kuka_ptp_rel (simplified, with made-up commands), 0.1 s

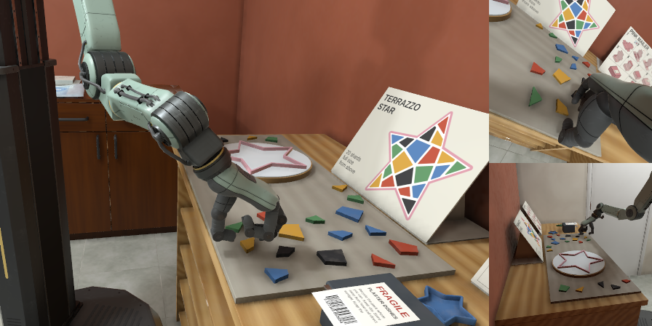R joints 50 24 69 34 -77 -67, 544 -366 34, 0 0 -100, 97 24 0, 23, tips 22 27 129, 23 86 130, 7 52 90, -13 48 79. Torso joints 784. Base. Camera 564 -989 409, -5 94 -34, 99 8 7

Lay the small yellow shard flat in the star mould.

PTP_REL {A1 -0.15, A2 0.06, A3 -0.39, A4 0.07, A5 0.21, A6 -0.27}
GRIP(23.3)
